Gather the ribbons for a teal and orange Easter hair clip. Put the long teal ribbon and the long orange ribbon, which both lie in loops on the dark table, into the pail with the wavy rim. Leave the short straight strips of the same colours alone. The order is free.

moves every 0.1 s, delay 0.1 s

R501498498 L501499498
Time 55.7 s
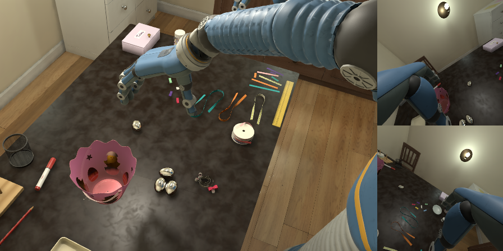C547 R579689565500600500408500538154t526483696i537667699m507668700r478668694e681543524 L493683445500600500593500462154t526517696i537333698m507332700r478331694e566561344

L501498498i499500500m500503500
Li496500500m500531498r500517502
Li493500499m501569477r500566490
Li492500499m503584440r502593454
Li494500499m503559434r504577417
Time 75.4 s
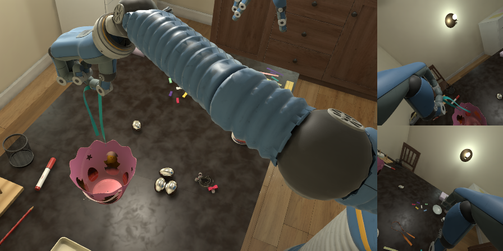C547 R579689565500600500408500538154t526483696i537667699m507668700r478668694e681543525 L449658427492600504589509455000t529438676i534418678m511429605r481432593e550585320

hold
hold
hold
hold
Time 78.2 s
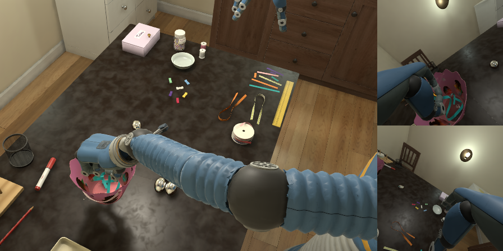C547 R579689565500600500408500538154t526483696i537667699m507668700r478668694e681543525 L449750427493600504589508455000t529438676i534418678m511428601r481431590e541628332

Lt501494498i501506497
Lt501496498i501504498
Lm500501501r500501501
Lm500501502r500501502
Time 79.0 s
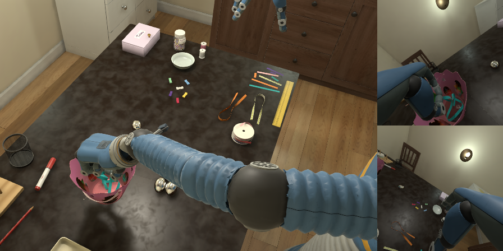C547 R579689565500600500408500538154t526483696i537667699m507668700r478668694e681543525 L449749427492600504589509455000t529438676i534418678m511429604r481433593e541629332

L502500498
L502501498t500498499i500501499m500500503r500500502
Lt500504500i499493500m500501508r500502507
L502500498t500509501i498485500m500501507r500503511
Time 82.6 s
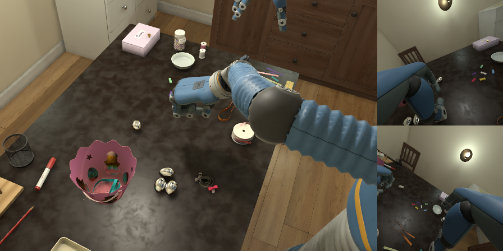C547 R580689565500600500408500538154t526483696i537667699m507668700r478668694e681543524 L520742492502599514597502478007t529449676i532401678m511430620r482435606e553623373

L545522540503496498500
L544527539
L540531537
L536532532
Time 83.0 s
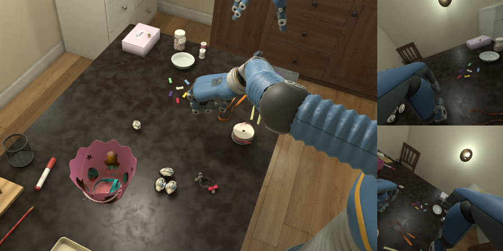C547 R580689565500600500408500538154t526483696i537667699m507668700r478668694e681543524 L536751507504599516598499482007t529449676i532401678m511430620r482435606e562632388

L530532526
L523528520
L517523514
L510514507
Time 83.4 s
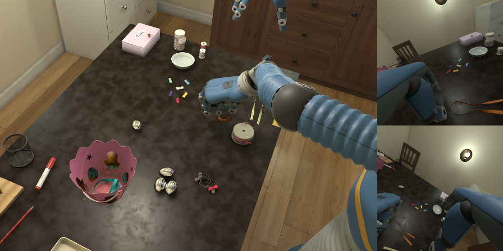C547 R580689565500600500408500538154t526483696i537667699m507668700r478668694e680543524 L547763517504599516598499482007t529449676i532401678m511430620r482435606e572643400

hold
hold
hold
hold
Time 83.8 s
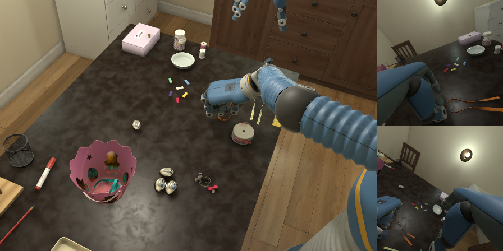C547 R580689565500600500408500538154t526483696i537667699m507668700r478668694e680543524 L549766518503599517598500482007t529449676i532401678m511430620r482435606e575646402

hold
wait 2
L499498498
hold
hold
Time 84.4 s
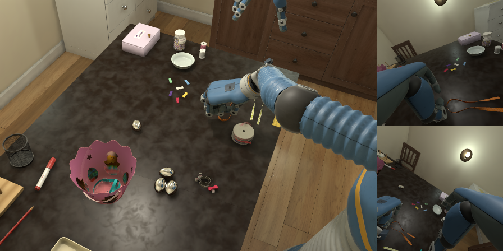C547 R580689565500600500408500538154t526483696i537667699m507668700r478668694e681543524 L549766518503598517598500482007t529449676i532401678m511430620r482435606e575646402

hold
L502505504
L503512509
L504519512e524536513
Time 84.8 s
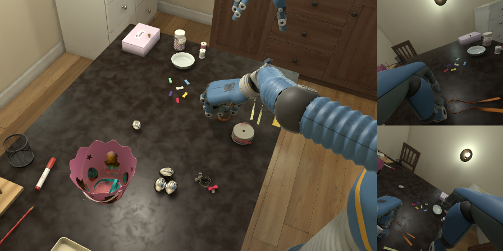C547 R579689565500600500408500538154t526483696i537667699m507668700r478668694e681543524 L548766519503598517598500482007t529449676i532401678m511430620r482435606e576647402

L504521511e525541511
L502522506e523539508
L502522503e522535507
L501519500e519532504
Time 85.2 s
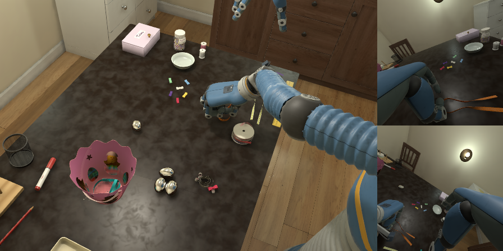C547 R580689565500600500408500538154t526483696i537667699m507668700r478668694e681543524 L549774523504599516598498482007t529449676i532401678m511430620r482435606e582658405

L501516498e517530502
L501512498e516526501
L501509497e514522501
L501505497
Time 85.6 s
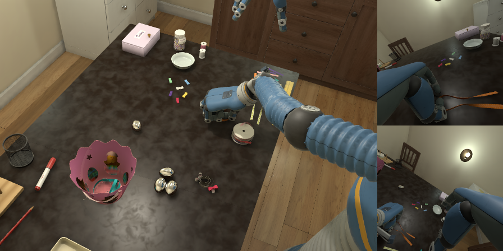C547 R580689565500600500408500538154t526483696i537667699m507668700r478668694e681543524 L549781524504599516598499482007t529449676i532401678m511430620r482435606e586666405

hold
hold
hold
Li500500501
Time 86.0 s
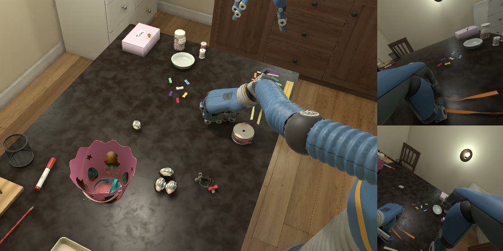C547 R580689565500600500408500538154t526483696i537667699m507668700r478668694e681543524 L549782524503599517598500482007t529449676i532401678m511430620r482435606e587669404

hold
Lt500496501i500504501
Li500504500
Lt500496500i500505500
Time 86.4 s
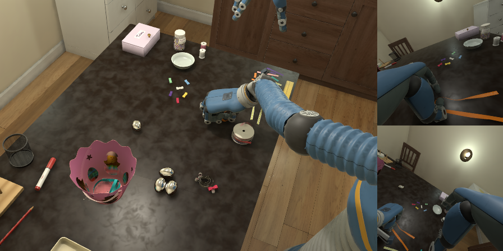C547 R580689565500600500408500538154t526483696i537667699m507668700r478668694e680543524 L549782524503598517598500482006t529448676i532402678m511430620r482435606e587669404

Lt500497500i501505500
Li501505500
Lt500498500i501504500
Lt500497500i500504500
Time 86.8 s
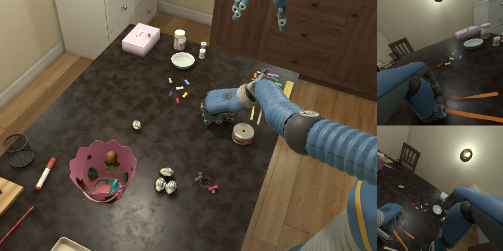C547 R580689565500600500408500538154t526483696i537667699m507668700r478668694e680543524 L549782524503598517598500482000t530443676i533409678m511430620r482435606e586669404

Li500504501
Lt500497501i500504501
Lt499497500i500504500
Lt500496501i501505500
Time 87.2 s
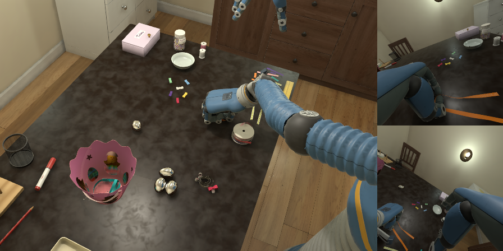C547 R580689565500600500408500538154t526483696i537667699m507668700r478668694e680543524 L549782524503598517598500482000t530440676i534414679m511430620r482435606e586669404

Lt500496500
Lt500501500i500501500
L502501498t500497498i500503498m500500499r500500499
Lt500494498i500506497m500500495r500500496
Lt501492497i501507496m500501495r500500495
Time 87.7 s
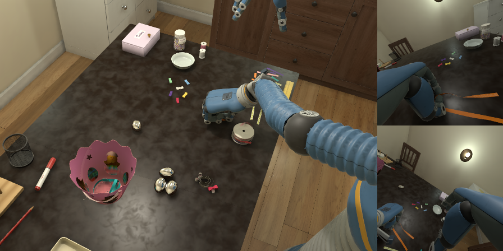C547 R580689565500600500408500538154t526483696i537667699m507668700r478668694e680543524 L549782524503598517598500482000t530439676i534416679m511430619r482435606e587669404

Lm500501495r500500495
Lm500500495r500500495
Lt501493498i501507497m500500495r500499495
Lm500500495r500499496
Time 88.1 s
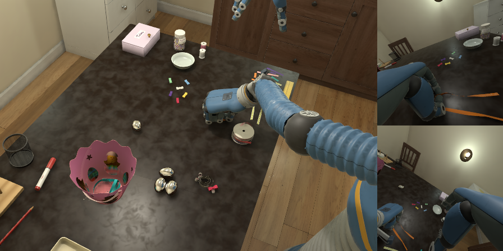C547 R580689565500600500408500538154t526483696i537667699m507668700r478668694e680543524 L549782524503598517598500482000t530438675i534416678m511431613r482435600e587669404

Lm500500495r500499496
Lm500500495r500499496
Lm500500495r500499496
L501498497m500499496r500499497
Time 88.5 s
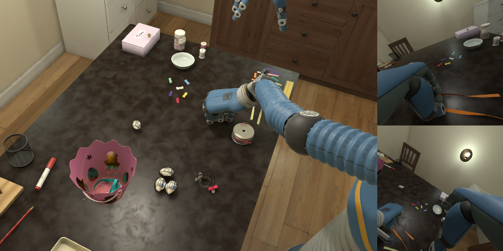C547 R580689565500600500408500538154t526483696i537667699m507668700r478668694e680543524 L549782524503598517598500482000t529438675i534416678m511430606r481434594e587669404

L501491497m500498497r500498498
L501482497m500498498r500498498
L501470498
L501461498
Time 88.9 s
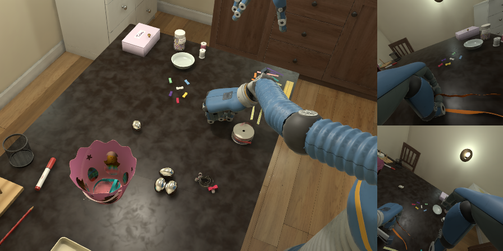C547 R579689565500600500408500538154t526483696i537667699m507668700r478668694e680543524 L549780523503598517598500482000t529438676i534416679m511428602r481432591e585667403

L501452498
L501445497
L501441496
L500439495e486470495
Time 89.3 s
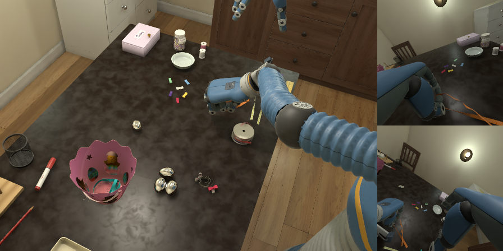C547 R580689565500600500407500538154t526483696i537667699m507668700r478668694e681543524 L549765523502598518598501482000t529438676i534416679m511428601r481431590e577657400

L501441495
L501445495
L501452495
L501459496
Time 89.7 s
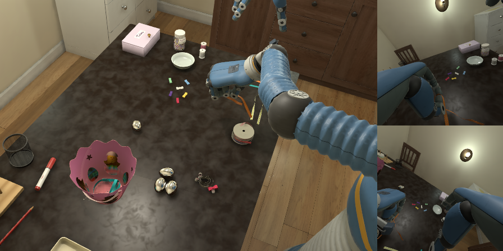C547 R579689565500600500407500538154t526483696i537667699m507668700r478668694e681543524 L549745522502598518598501482000t529438676i534416679m511428601r481431590e570645397

L501468497
L501476498
L501486498
Lt501495498i501506497
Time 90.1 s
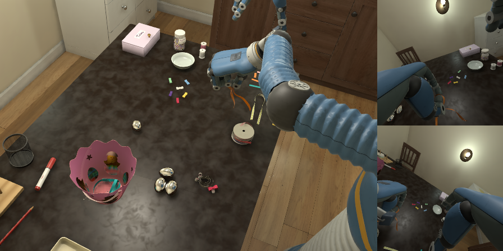C547 R579689565500600500407500538154t526483696i537667699m507668700r478668694e681543524 L549733521503598518598500482000t529438676i534416679m511428601r481431590e568637395

Lt501497499i501504498
Li501503498m500500502r500500502
L501498498r500501502
Lm500501503r500501503
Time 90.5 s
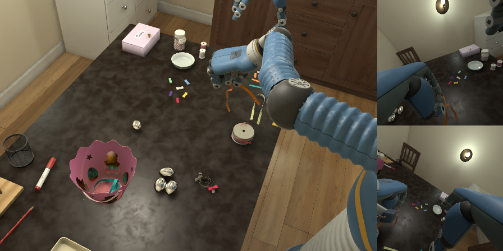C547 R579689565500600500408500538154t526483696i537667699m507668700r478668694e681543524 L549731521503598517598500482000t529439676i534416679m511428602r481431590e568637395

hold
hold
L499482496m500500501
L496466494e497487497
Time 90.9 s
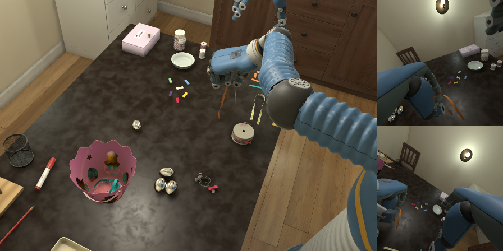C547 R580689565500600500408500538154t526483696i537667699m507668700r478668694e681543524 L549731521503598517598500482000t529439676i534416679m511429604r481432593e568636395

L491448490500501501500i500504498e492478491
Re496508507 L488442485t501496499i500505498m500500499r500500499e490474488
L482441480499502500500t501495498m500499498r500499498e488471483
L477442475498502500500t501494498i501506497m500499497e487472479
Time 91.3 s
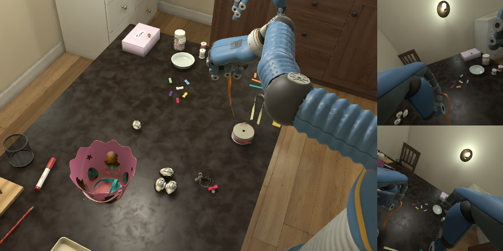C547 R580689565500600500407500538154t526483696i537667699m507668700r478668694e681543524 L546717518502598518598501482000t529439676i534416679m511429605r481432593e564629391

L471447470498503500500i501507497r500499498
L467452465498503500500t501493497i501507496
L463457461498503501500m500500499
L460461459497503501500
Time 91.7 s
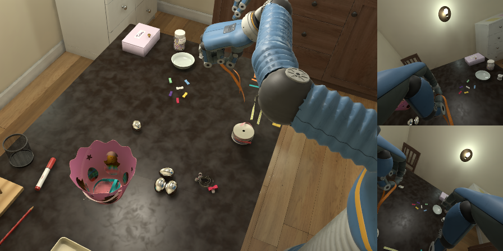C547 R579689565500600500407500538154t526483696i537667699m507668700r478668694e681543524 L536698509501599516598502479000t529439676i534416679m511428602r481431590e557618380

L459465458497504501500
L459469457497504501500e487491464
L459473457498503501500
L459477457498503501500
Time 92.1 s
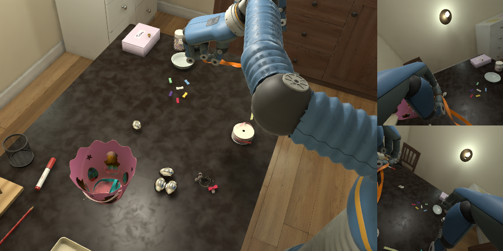C547 R579689565500600500407500538154t526483696i537667699m507668700r478668694e681543524 L521686495500599513597503474000t529438676i534416679m511428601r481431590e551610365

L459482458498503501500
L459487457498503502500
L460493457498503502500e492506470
L460496457498503502500
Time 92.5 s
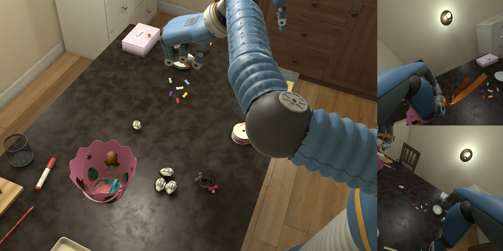C547 R579689565500600500407500538154t526483696i537667699m507668700r478668694e681543524 L506679480499599511595504470000t529438676i534416679m511428601r481431590e547607350

L460497458498503502500
L460498458
L460498458499502502500
L459498457499503502500e496510476
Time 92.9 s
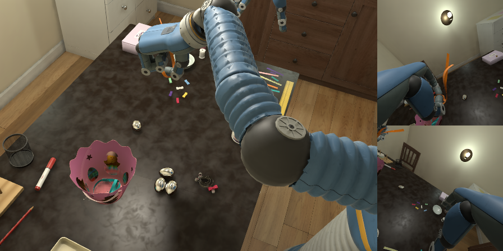C547 R579689565500600500407500538154t526483696i537667699m507668700r478668694e681543525 L491679466497600509594505466000t529438676i534416679m511428601r481431590e544608338

L459498457499504502500
L460499457498503502500
L460499458499503502500
L460498458499503502500
